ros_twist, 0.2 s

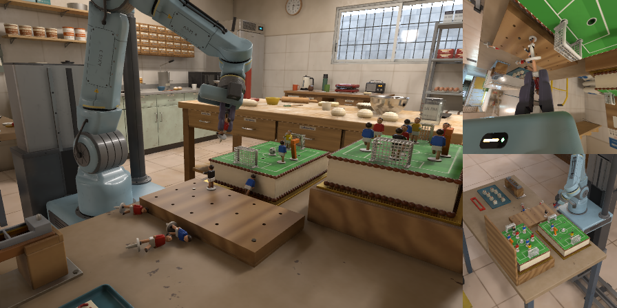R 399 149 159, 26 -44 -86, 61 77 -22, 9. Base. Camera 864 -382 286, -62 73 -27, 76 65 1

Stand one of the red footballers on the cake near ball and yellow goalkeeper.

twist: {linear: {x: -0.014, y: 0.228, z: -0.018}, angular: {x: -0.17, y: -0.72, z: 0.95}}
gripper: {position: 0.000}
cmd_vel: {linear: {x: 0.000, y: 0.000}, angular: {z: 0.00}}
